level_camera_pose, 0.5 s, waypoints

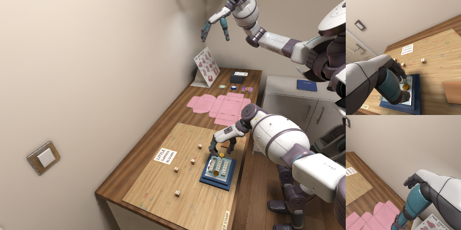R 239 269 1203, 0 100 0, -98 0 18, 119, tips 21 -14 152, 30 130 154, 6 130 155. L 193 691 671, 0 100 0, 100 0 4, 41, tips 21 -26 153, 33 -87 155, 9 -88 155. Base. Camera 1644, -5 56 83, 100 8 0
R560567551500600500402500518119t500500500i500500500m500500500 L548673418500600500600500504041t500500500i500500500m500500500 B500500500

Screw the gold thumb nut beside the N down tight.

L548673418500600500600500504035t500497500i501502500m500502499
